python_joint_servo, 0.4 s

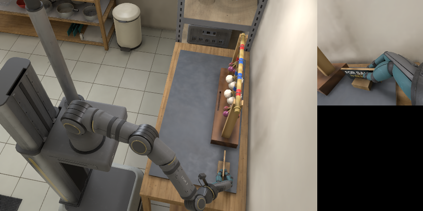R joints 7 82 -22 57 -69 -71 123, 641 13 61, 0 90 -44, 100 -1 0, 2, tips 12 29 105, 18 42 105, 4 45 105. Torso joints 577. Base. Camera 472 -500 1219, -12 56 -82, 98 21 0
arm.servo_j([0.120, 1.423, -0.382, 1.000, -1.211, -1.233, 2.149])
arm.gripper.move(0.002)
arm.move_thumb(0.012, 0.029, 0.105)
arm.move_index(0.018, 0.042, 0.105)
arm.move_middle(0.004, 0.045, 0.105)
torso.move(0.577)
base.move(0.000, 0.000, 0.000)

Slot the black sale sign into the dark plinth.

arm.servo_j([0.077, 1.339, -0.422, 1.101, -1.190, -1.259, 2.151])
arm.gripper.move(0.000)
arm.move_thumb(0.014, 0.042, 0.101)
arm.move_index(0.018, 0.038, 0.104)
arm.move_middle(0.004, 0.043, 0.104)
torso.move(0.576)
